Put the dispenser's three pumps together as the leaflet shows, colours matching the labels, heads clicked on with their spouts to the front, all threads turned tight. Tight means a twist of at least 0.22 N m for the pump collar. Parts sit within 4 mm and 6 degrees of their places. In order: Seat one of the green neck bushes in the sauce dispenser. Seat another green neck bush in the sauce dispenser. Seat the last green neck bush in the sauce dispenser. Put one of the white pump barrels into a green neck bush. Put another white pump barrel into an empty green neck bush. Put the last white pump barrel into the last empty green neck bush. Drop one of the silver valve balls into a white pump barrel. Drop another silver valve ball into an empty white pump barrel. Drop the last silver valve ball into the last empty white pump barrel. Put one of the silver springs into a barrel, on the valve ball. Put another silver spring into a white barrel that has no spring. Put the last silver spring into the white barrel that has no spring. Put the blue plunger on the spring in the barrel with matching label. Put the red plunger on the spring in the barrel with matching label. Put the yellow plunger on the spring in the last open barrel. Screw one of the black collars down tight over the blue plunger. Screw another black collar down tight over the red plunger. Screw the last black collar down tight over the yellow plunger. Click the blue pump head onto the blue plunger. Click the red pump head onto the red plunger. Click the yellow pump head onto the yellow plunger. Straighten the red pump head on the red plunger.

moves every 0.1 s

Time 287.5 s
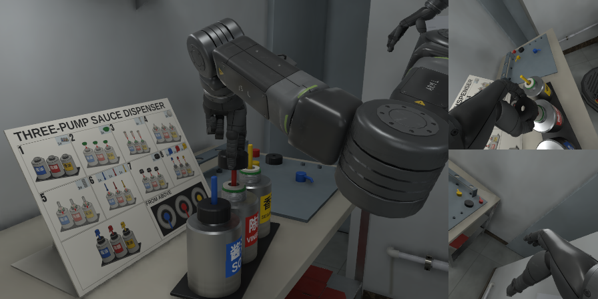C516 R656514611500600500418500557096t515488623i521606624m504606625r487607622l472604602e710478531 L504556433500600499487499401049t515484625i524421625m506420626r490457556l478458551e542532352

L501499501
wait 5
L502502500499501500500
L502505499
L502506499
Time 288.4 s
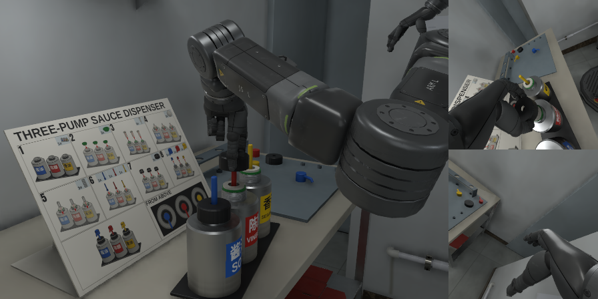C516 R656514611500600500418500557096t515488623i521606624m504606625r487607622l472604602e710478531 L504557432500600498486498401049t515484625i524421625m506420626r490457556l478458551e542532352

L501505500
L501503501
hold
hold
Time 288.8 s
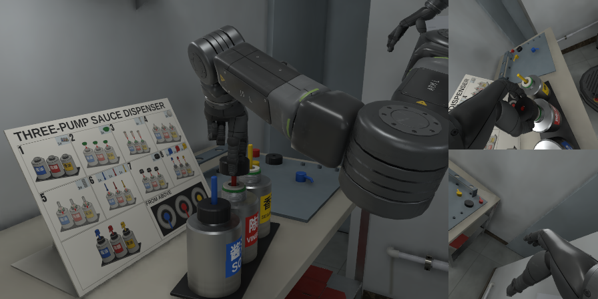C516 R656514611500600500418500557096t515488623i521606624m504606625r487607622l472604602e710478531 L505559432500600498486498401049t515484625i524421625m506420626r490457556l478458551e543532352

hold
L501505500
L501512500e504506499
L501516500
L500516501
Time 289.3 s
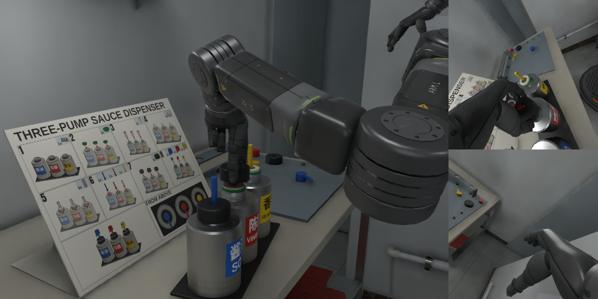C516 R656514611500600500418500557096t515488623i521606624m504606625r487607622l472604602e710478531 L505563432500600498486498401049t515484625i524421625m506420626r490457556l478458551e544533352

L500512501
L500508501
L501504501500503500500
L501502501500507500500
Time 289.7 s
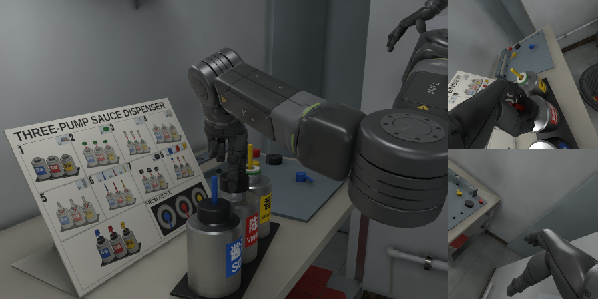C516 R656514611500600500418500557096t515488623i521606624m504606625r487607622l472604602e710478531 L505567432500600498484498401049t515484625i524421625m506420626r490457556l478458551e545534351

L501501500500512500500
L500501501500516500500
L500501501500519500500e487501509
L500501501500520500500
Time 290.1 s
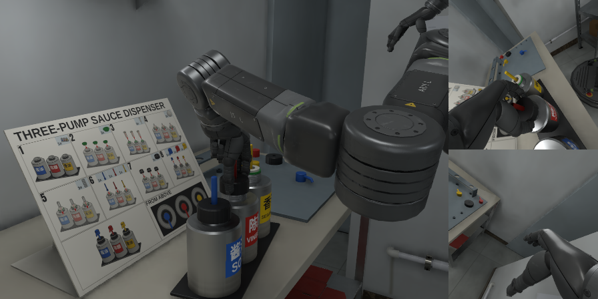C516 R656514611500600500418500557096t515488623i521606624m504606625r487607622l472604602e710478531 L505568432500600499464499407049t516485625i524421625m506421626r490457556l478458551e541533354

L501500500500520500500
L501500500500519500500
L501500501500512500500
L501500501499505500500
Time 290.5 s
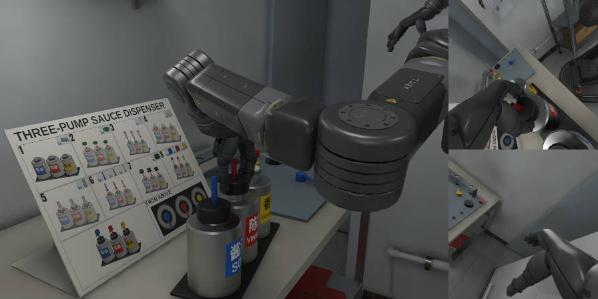C516 R656514611500600500418500557096t515488623i521606624m504606625r487607622l472604602e710478531 L505568432499600500443499418049t516485625i524421625m506421626r490457556l478458551e536532357

hold
hold
hold
L501500500500506500500t499482497i500508499m500508498
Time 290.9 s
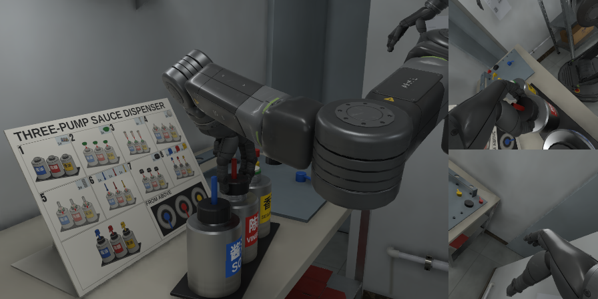C516 R656514611500600500418500557096t515488623i521606624m504606625r487607622l472604602e710478531 L505568432499600499442499419049t516485625i524421625m506421626r490457556l478458551e536532357

L500499500500515500500
L500499500499528499500e480493516
L500499500499538499500
L500499500499543500500
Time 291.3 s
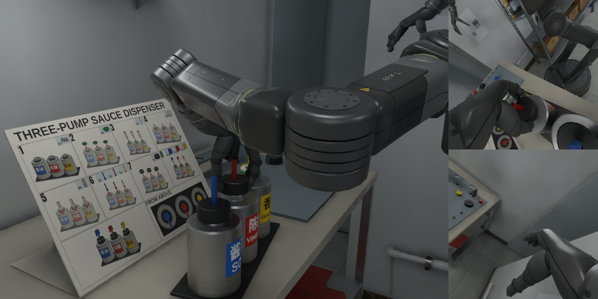C516 R656514611500600500418500557096t515488623i521606624m504606625r487607622l472604602e710478531 L504568432500600499414499450049t514485625i524421625m506420625r490457556l478458551e529529363

L501498501499542500500e475479524
L501498501500528500500
hold
hold
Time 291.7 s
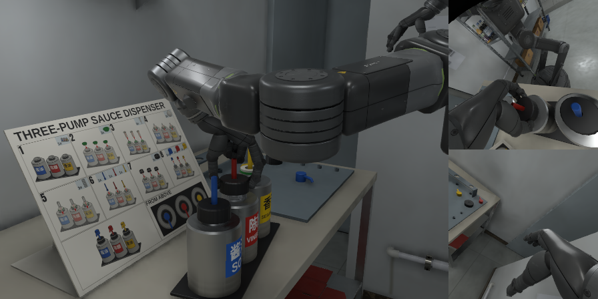C516 R655514611500600500418500557096t515488623i521606624m504606625r487607622l472604602e710478531 L504568432500600499402500480049t515485625i524421625m506420625r490457556l478458551e522524369

hold
hold
L501499500t501486498i499506499m500507499
L500498500500500499500t500495500i500502500m500502500
L500495500t500501500i500499500m500499500
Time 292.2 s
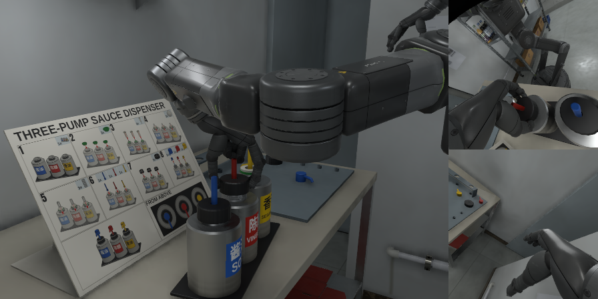C516 R656514611500600500418500557096t515488623i521606624m504606625r487607622l472604602e710478531 L504568432501600499402500480050t515485625i525420626m506419626r490457556l478458551e522524370

L502491499t500502500i500499500m500499500e500495499
L506486494t500502500i500499500m500499500e505493492
L511484489t500502500i500498500m500498500e509492487
L514489494t500505500i500495500m500495500r500501501l500501501e508494489
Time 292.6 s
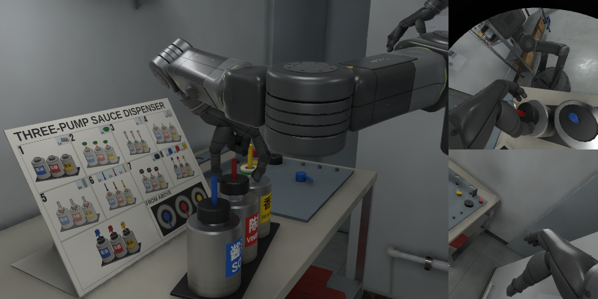C516 R656514611500600500418500557096t515488623i521606624m504606625r487607622l472604602e710479531 L507563430500600499402500479055t515488625i525419626m506417626r490457556l478458551e523521367

L513496503m500496500r500501502l500500503e503494495
L508502507i499497500r500502506l500501503
L502504508500500500500t500501500r500501504l501502506
L497503514r500501507
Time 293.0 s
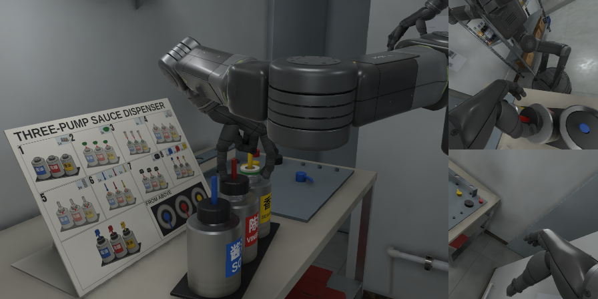C516 R656514611500600500418500557096t515488623i521606624m504606625r487607622l472604602e710479531 L509563432500600499402500480063t516493625i524415626m506414626r490459561l478460555e524520367

L495504521l500500503
L503504523t499498500r500501503l500500502
L514504520t498498500r500500502
L525501511
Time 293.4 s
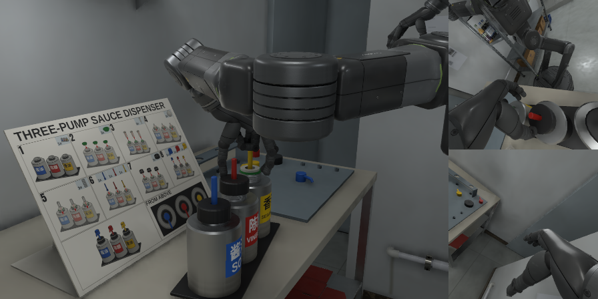C516 R655514611500600500418500557096t515488623i521606624m504606625r487607622l472604602e710479531 L511564440499600499402499479069t514499624i524415626m506414626r490460566l478461559e520518371

L529501500t498493500l501500501
L526500487t502489500m501500499
L519500477t508489500e518507479
L507500470t513493501
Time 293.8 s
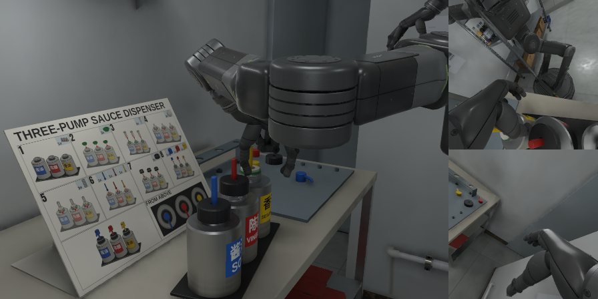C516 R656514612500600500418500557096t515488623i521606624m504606625r487607622l472604602e710479531 L520564436500600499402500480055t509485623i524415626m507414625r490459566l479461560e524520366

L494501470t513500501
L481501478t508503501
L474501489t505507501
L472501503t501509501e488490511
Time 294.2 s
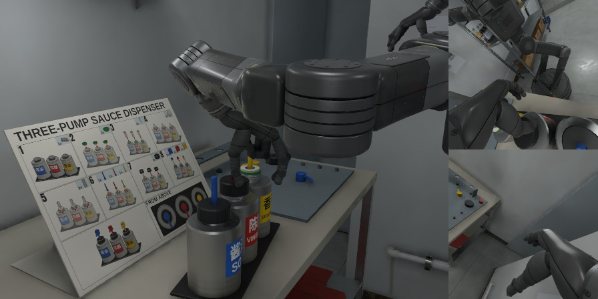C516 R656514611500600501418500557096t515488623i521606624m504606625r487607622l472604602e710478531 L513564428500600500402500479057t521487624i524415626m507414625r490459566l479461560e528520362

L476500515t498507500
L486500524t495506500
L497500528t493504500
L510500527t492501500
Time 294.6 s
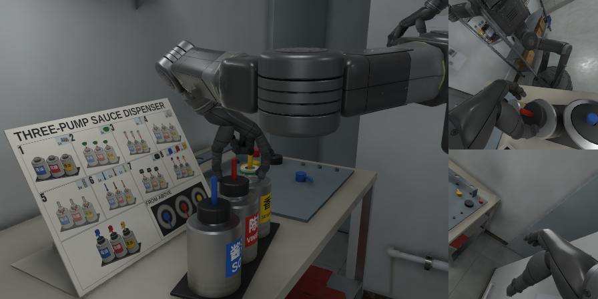C516 R656514611500600500418500557096t515488623i521606624m504606625r487607622l472604602e710478531 L508564436500600499402500479067t519496624i524415626m507414625r490459566l479461560e521517370

L521501521t492498500
L528501510t494496500
L530500498t497494500
L525500485t501491501
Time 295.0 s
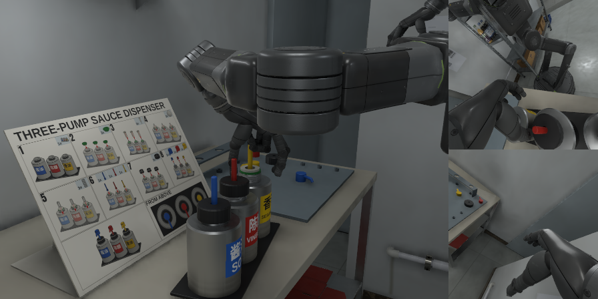C516 R656514612500600500418500557096t515488623i521606624m504606625r487607622l472604602e710478531 L517565440499600499402499480067t505496623i524415626m507414625r490459566l479461560e521517370

L518500475t507491501
L505500470t512494501
L492501470t514501501e514505485
L480501479t511506501
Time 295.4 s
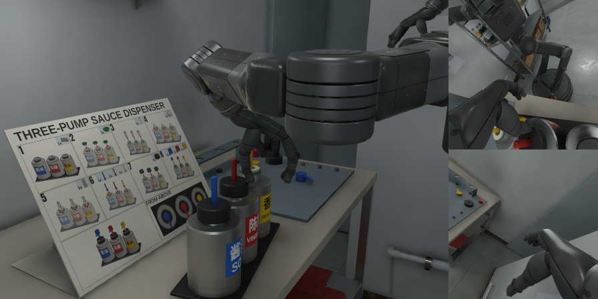C516 R656514611500600500418500557096t515488623i521606624m504606625r487607622l472604602e710478531 L518565429500600500402500480052t515481624i524415626m507414625r490459566l479461560e528518362

L473501490t507510501
L472501505t503511501
L477501517t498508500
L488500525t495504500
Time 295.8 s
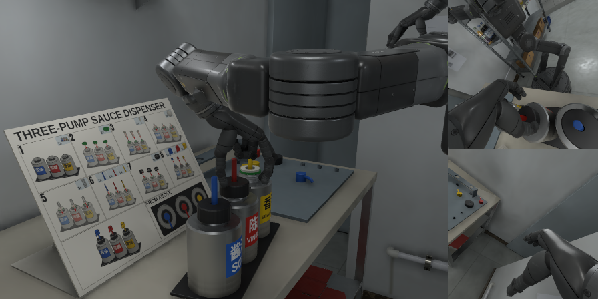C516 R656514611500600501418500557096t515488623i521606624m504606625r487607622l472604602e710478531 L508565432501600499402500479063t522493624i524415626m507414625r490459566l479461560e524517366

L500500528t493503500
L513500525t492500500
L522500519t493496500
L526500506t495494500
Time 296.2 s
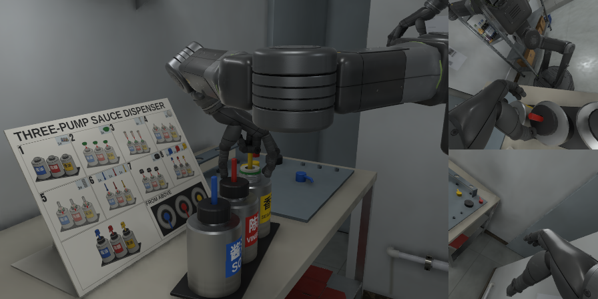C516 R656514611500600500418500557096t515488623i521606624m504606625r487607622l472604602e710478531 L512565440500600499402500480068t513498624i524415626m507414625r490459566l479461560e520516371

L525500494t498492500
L518500491t502491501
Lt508491501
Lt512493501
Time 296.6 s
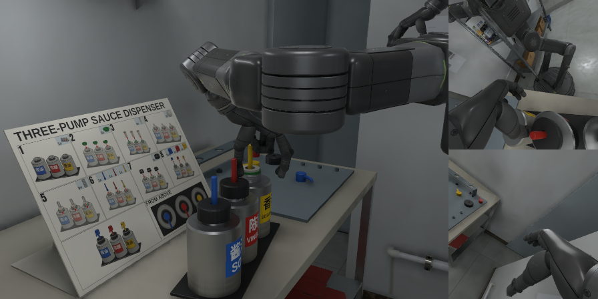C516 R656514612500600500418500557096t515488623i521606624m504606625r487607622l472604602e710478531 L517565439500600500402500480059t505489623i524415626m507414625r490459566l479461560e522516369

Lt514497501
L501500497t514500501
Lt513504501
Lt511507501
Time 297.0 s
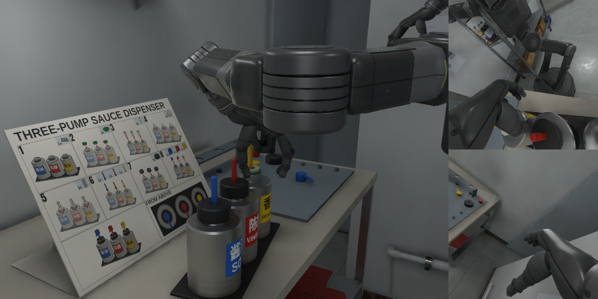C516 R656514612500600500418500557096t515488623i521606624m504606625r487607622l472604602e710478531 L518565439500600500402500480052t515482624i524415626m507414625r490459566l479461560e522516368

Lt509510501
Lt507513501
Lt504515500
L501498500t503517500
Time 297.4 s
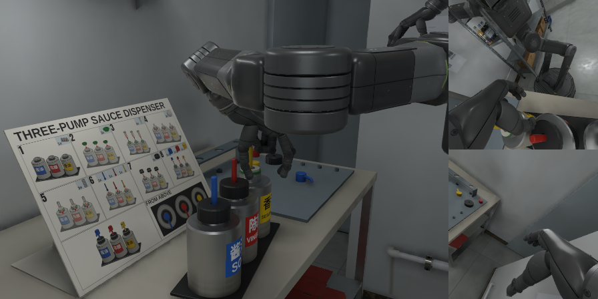C516 R656514612500600500418500557096t515488623i521606624m504606625r487607622l472604602e710478531 L518565439501600499402500480052t521482624i524415626m507414625r490459566l479461560e522516368

L503495502t500519500
L500495500t498519499
L497498497t494501500e501504498
L498501495t494494500
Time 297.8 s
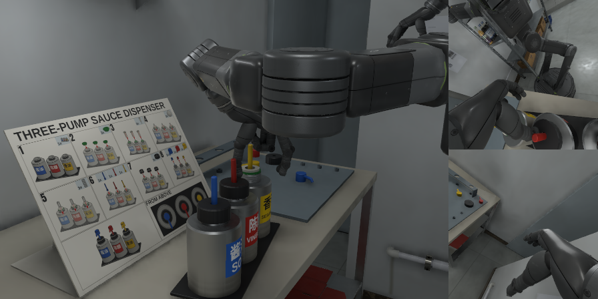C516 R655514611500600500418500557096t515488623i521606624m504606625r487607622l472604602e710478531 L518564439500600499402500480070t519500624i524415626m507414625r490459566l479461560e522517368

L501504495t496492501
L507504492t498495500
L510502487
L506502480t502496500
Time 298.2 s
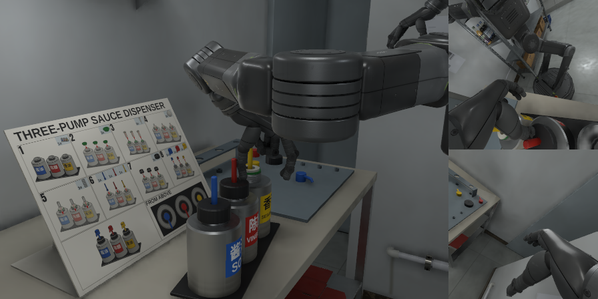C516 R656514612500600500418500557096t515488623i521606624m504606625r487607622l472604602e710479531 L520565435499600500402499480065t511495624i524415626m507414625r490459566l479461560e525517365

L496502476t504495500
L485502479t507495501
L478502486t509495501
L475502498t510498501
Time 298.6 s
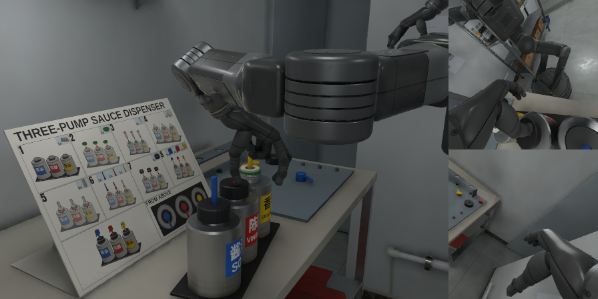C516 R656514611500600500418500557096t515488623i521606624m504606625r487607622l472604602e710479531 L514565429500600500402500480057t510486624i524415626m507414625r490459566l479461560e528517362

L475503508t510501501
L482503518t509505501
L491503524t505507500
L503503525t502508500
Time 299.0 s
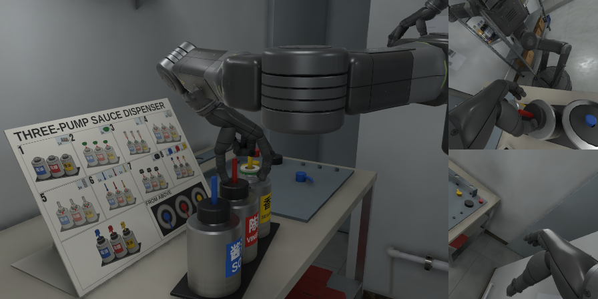C516 R656514611500600500418500557096t515488623i521606624m504606625r487607622l472604602e710479531 L508565434500600499402500480056t522486624i524415626m507414625r490459566l479461560e522516369

L513503523t497508500
L521503515t494507500e498503501
L526503506e504504494
L526502494t491496501e510504486
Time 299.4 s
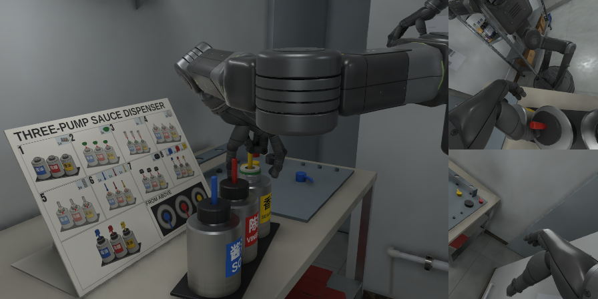C516 R656514611500600500418500557096t515488623i521606624m504606625r487607622l472604602e710478531 L516566440499600499402499479071t519500624i524415626m507414625r490459566l479461560e521517370

L523502484t493493501
L513502477t495491500
L503501473t500488501
L491502476t504488501
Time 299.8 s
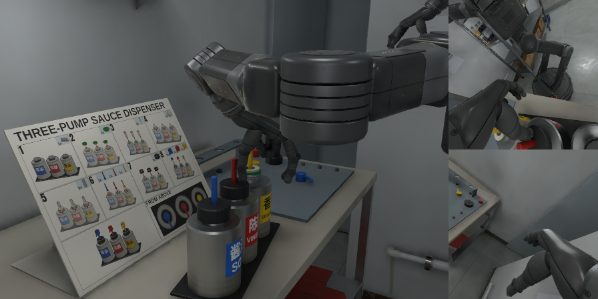C516 R656514611500600500418500557096t515488623i521606624m504606625r487607622l472604602e710478531 L519565432499600500402499480065t507494624i524415626m507414625r490459566l479461560e527518363

L482502482t508490501
L483500490t510494501
L488497496t513501501
L481497505t510504500
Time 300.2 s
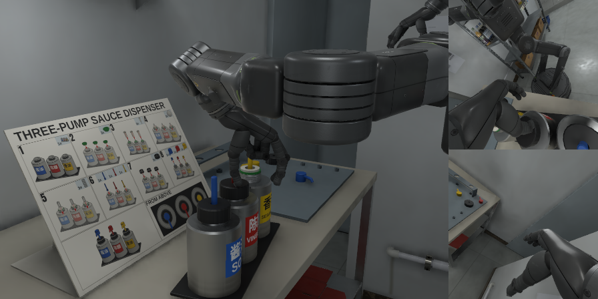C516 R656514611500600500418500557096t515488623i521606624m504606625r487607622l472604602e710478531 L513565428500600500402500480056t517486625i524415626m507414625r490459566l479461560e527517362

L468498513t503505500
L472504513t498505500
L487510507
L499512502t497502500
